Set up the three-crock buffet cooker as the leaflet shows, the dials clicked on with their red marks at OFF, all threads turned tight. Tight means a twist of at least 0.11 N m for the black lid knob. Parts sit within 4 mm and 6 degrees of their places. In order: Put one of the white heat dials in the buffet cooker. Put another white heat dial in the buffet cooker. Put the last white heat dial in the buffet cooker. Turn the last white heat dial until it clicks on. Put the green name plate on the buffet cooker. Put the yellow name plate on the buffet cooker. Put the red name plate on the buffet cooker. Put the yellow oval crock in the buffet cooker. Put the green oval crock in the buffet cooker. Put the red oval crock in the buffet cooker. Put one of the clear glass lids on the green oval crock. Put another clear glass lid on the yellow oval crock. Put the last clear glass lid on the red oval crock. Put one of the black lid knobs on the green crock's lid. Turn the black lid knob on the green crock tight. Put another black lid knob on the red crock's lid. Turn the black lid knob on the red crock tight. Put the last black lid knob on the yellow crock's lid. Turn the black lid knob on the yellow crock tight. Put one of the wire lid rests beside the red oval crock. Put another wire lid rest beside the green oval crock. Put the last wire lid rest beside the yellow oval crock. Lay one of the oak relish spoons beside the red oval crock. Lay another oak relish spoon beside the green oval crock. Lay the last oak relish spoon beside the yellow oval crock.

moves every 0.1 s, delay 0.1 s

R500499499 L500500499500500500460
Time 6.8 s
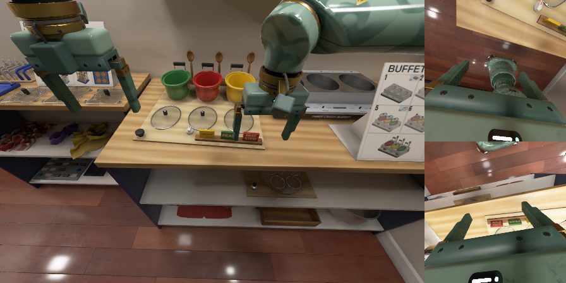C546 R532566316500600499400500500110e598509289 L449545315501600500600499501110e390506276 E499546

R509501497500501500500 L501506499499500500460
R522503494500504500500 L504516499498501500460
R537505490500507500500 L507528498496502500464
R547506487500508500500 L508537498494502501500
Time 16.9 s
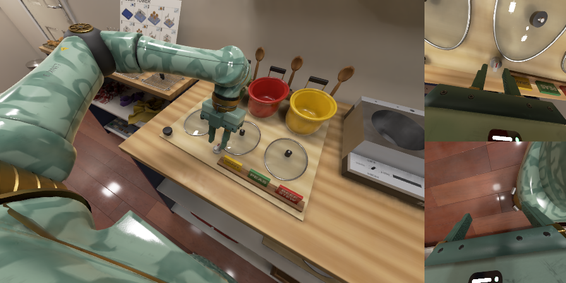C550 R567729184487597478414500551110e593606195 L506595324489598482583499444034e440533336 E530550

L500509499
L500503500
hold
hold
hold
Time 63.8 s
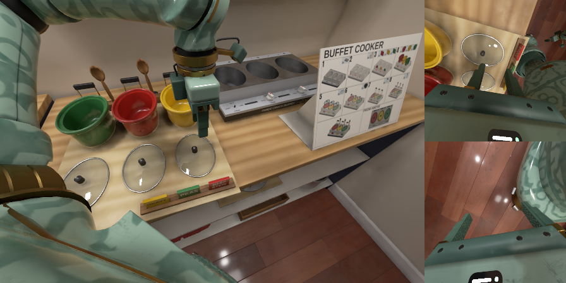C550 R568729184487597478414500551110e593606195 L495563312499600496530497405044e425510328 E530550

hold
hold
L498500501500499500500
L493500505500496500500
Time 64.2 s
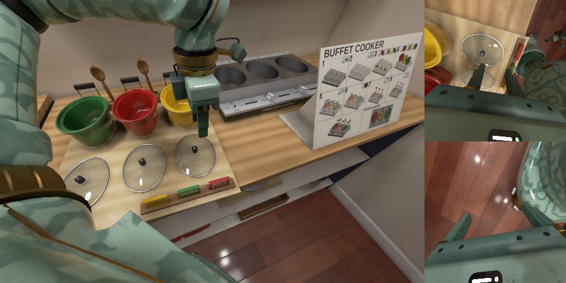C550 R567729184487597478414500551110e593606195 L495563312498600496530497405044e424510328 E530550

L486500511500492500500
L479501518500487500500
L474501523500484501500
L473501523500483501500
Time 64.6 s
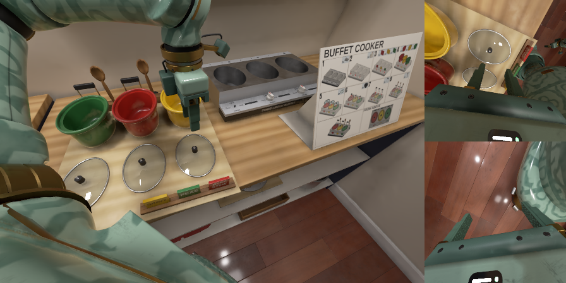C550 R567729184487597478414500551110e593606195 L487563320499600495547496412044e415513325 E530550

L472501523500483501500
L472501524500483501500
L472501524500483501500
L473501524500483501500
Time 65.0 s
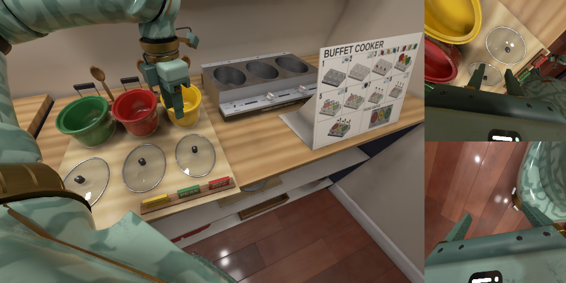C550 R567729184487597478414500551110e593606195 L475564330500600494567496426044e404518320 E530550

L473501524500483501500
L472501524500483502500
L472502524500482502500
L472501524500482501500
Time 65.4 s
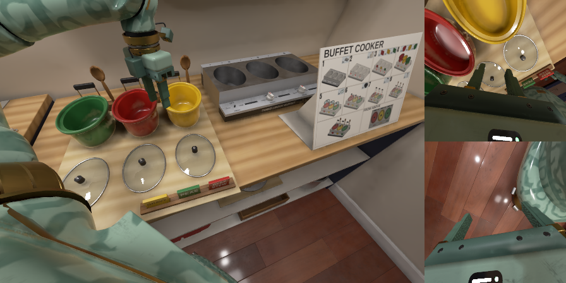C550 R567729184487597478414500551110e593606195 L463565340500600493584497446044e398522316 E530550

L472501524501483501500
L473501523501483501500
L473501523500483501500
L473501523500483501500
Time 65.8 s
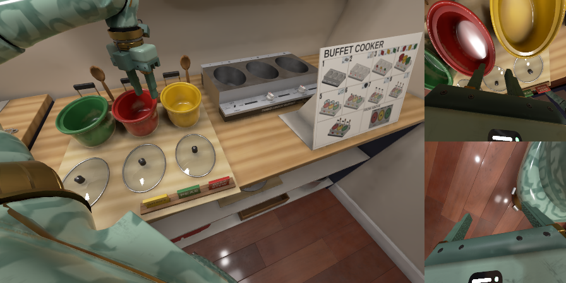C550 R567729184487597478414500551110e593606195 L452565351501600493595497470044e393526314 E530550

L473501524500483502500
L473501524500483502500
L473501524500483501500
L473501524501483501500
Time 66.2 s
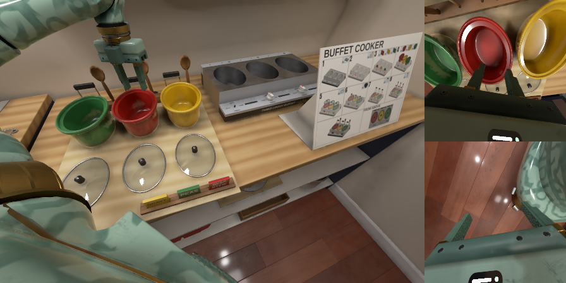C550 R567729184487597478414500551110e593606195 L440566361501600493600498495044e392527313 E530550

L472501524501483501500
L472501528500484501500
L472501534500485501500
L474501540501487501500
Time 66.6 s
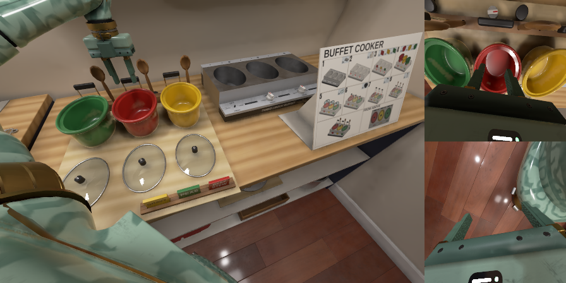C550 R567729184487597478414500551110e593606195 L428567374502600492598499520044e395526315 E530550

L477500542501491501500e527487520
L482499540501495501500
L487498535
L492499526
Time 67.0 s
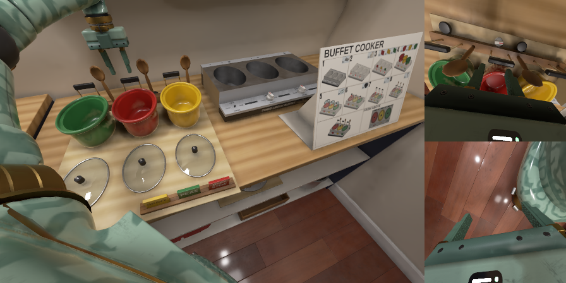C550 R567729184487597478414500551110e593606195 L420567391503600492596499529044e408522324 E530550

L496499517501500501500
L499499509
hold
hold
